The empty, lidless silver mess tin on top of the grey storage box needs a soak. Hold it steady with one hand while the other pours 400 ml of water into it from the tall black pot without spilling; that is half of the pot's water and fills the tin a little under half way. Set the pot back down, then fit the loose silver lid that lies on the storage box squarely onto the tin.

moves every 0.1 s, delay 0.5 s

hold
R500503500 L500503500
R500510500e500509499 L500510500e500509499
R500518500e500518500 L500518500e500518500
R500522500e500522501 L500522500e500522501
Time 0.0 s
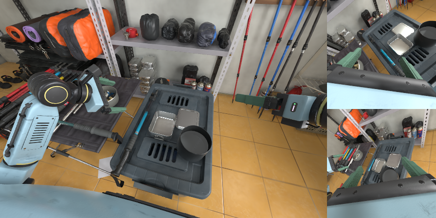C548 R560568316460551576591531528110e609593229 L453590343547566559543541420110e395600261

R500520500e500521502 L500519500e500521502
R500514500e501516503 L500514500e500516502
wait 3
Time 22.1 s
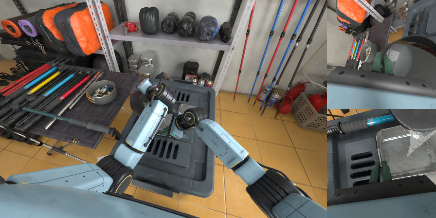C548 R497644334445582517526497597009e566599261 L467607371445547569556582489006e459606274

L492503504495500489500
L491504504494500487500
L491503504493500485500
L492502504493500485500e499496508
L492500503493500484500
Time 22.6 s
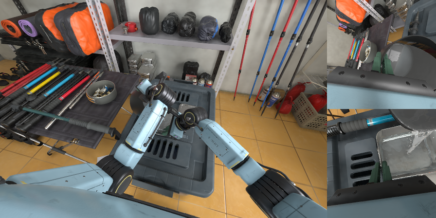C548 R497644334445582517526497597009e566599261 L466607372447550568560579488006e459606275

L493498502492499484500
L496498502493500484500
L497501502493500485500
L498505501493500485500
L500508500493500485500
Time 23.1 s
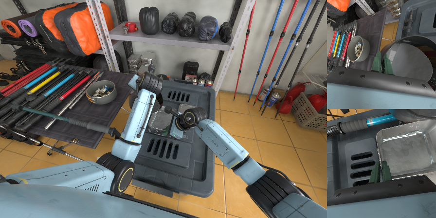C548 R497645334445582517526497597009e566599261 L462609374461568562576562479006e460605277

L500510499494500486500
L500509499495500488500e498499504
L501507499495499490500e497499504
L501505499496499492500
L501503499497500494500
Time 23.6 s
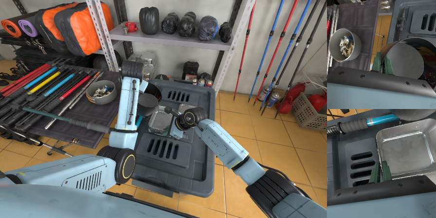C548 R497645334445582517526497597009e566599261 L460611375485585550591532472007e462600283

L501501499498500496500
hold
hold
hold
hold
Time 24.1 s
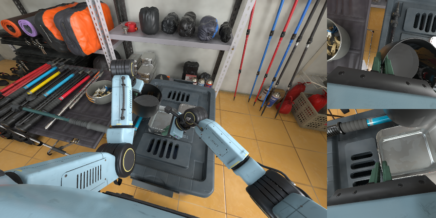C548 R497644334445582517526497597009e566599261 L460615375501591542595513471007e461600285

hold
R500500500500500500521
hold
hold
hold
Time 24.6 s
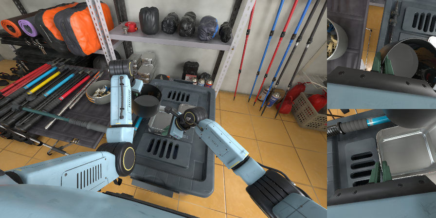C548 R497644334445582517526497597009e566599261 L460616374502591541595511471007e461599285

hold
hold
R501496499
R502491498
R506484498
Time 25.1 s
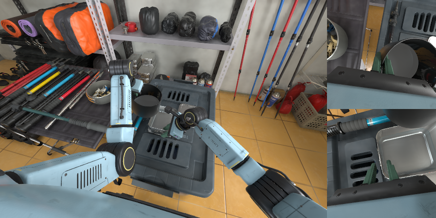C548 R497644334445582517526497597030e566599261 L460616374502591542595511471007e461599285

R512476497e511499498
R522474496
R534479494
R544486494500500500504
R548490493
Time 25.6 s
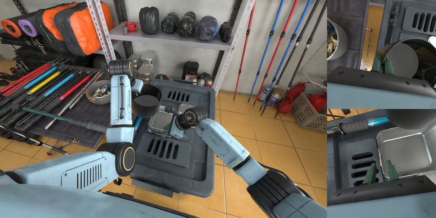C548 R497642333445582517526497597030e568599261 L460616374502591542595511471007e461599285

R549492493 L502499498499501498500
R550493494500501500500e529496484 L505499495499502498500
R548494497499504501500e524496484 L510499489499503498500
R544495502498508502500e520496487 L516501482499505498500
R535497507496512503500 L523502475499507497500
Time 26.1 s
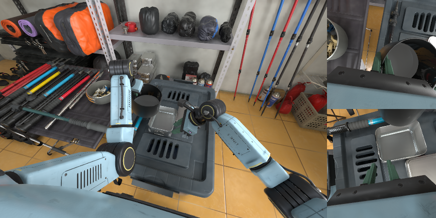C548 R512631331446582518526496596034e579598258 L460616374502591542595511471007e461599285

R520500510496515504500 L528502469498509496500
R508501513496516504500 L529501467498509495500
R504502514496516504500 L530501466498509495500
R503502514496516504500 L531501467498510496500e507507476
R503502514496516504500 L531501467498510496500e496509479
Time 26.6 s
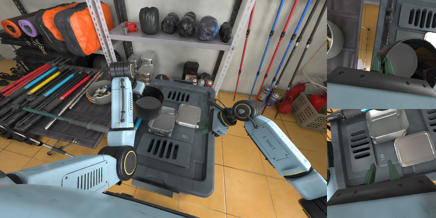C548 R540628330446581521534499594034e595595249 L466617369507591540593509465007e464602279

R503502514496516503500 L529502466497509496500e497509479
R503502514497516503500 L530502466497510496500e496508480
R504502513497517504500 L531501466498510495500e495507481
R504502513496517504500 L529501466498510496500e499505479
R503502513496516504500 L528505466497509496500e504503476
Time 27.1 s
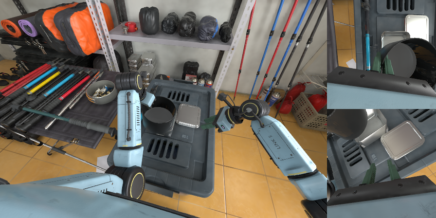C548 R544628337447579531560510579034e592597250 L482618351519591536586502449007e468606266

R504501514496516504500 L527510468497507496500e502504475
R504502513496516504500 L522516472498504497500e491507478
R504502514497516503500 L519523474499503499500e487507477
R504502514497516503500 L514525479e491504478
R505502513496516504500 L510524483e495502480
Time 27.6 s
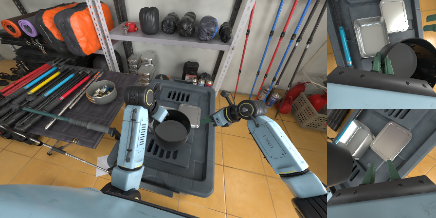C548 R546630343452578539579519559034e589598251 L496619335530591530576496435007e467609257

R505502513496516504500 L506520490e496501487
R504502513496516504500 L503516495
R504502513496516503500 L500512498
R504502511497514503500 L499509499
R503501509498511503500 L500506499
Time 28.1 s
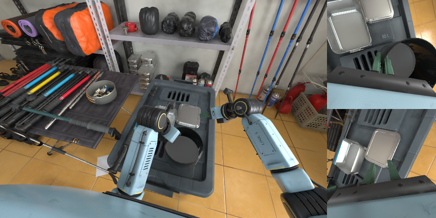C548 R548631352460578548591529528034e583599254 L508631319534590526571494430007e463612241

R502501506498508502500 L500503499499500499500
R501500503
hold
hold
hold
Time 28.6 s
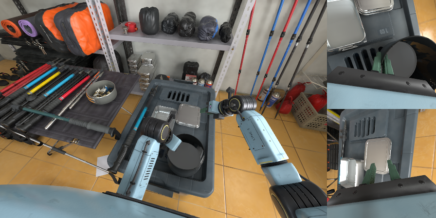C548 R551632358469580552593537500034e578599257 L509638318534590526571493430006e462613239

hold
L500504499500500500530
hold
hold
R500500500500501500500 L500503499
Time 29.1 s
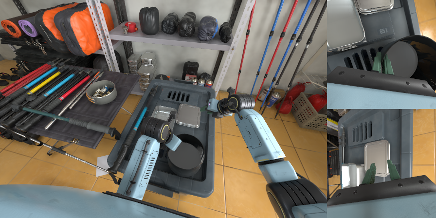C548 R551633359471580552593537495034e577599258 L509638318534591525571493430006e462613239

hold
R499500500500500500500
hold
R500500500
hold
